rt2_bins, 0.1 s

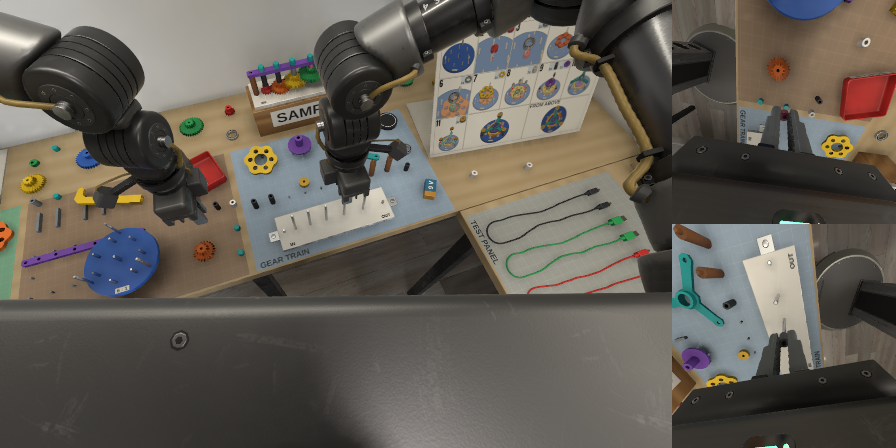R 423 -23 99, 0 0 -100, -95 -30 0, 12. L 370 253 123, 0 0 -100, 97 26 0, 12. Base. Camera 111 0 632, 42 0 -91, -1 -100 0

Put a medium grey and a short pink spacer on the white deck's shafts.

0 128 128 127 128 128 128 255 128 128 128 128 128 128 255 128 128 128
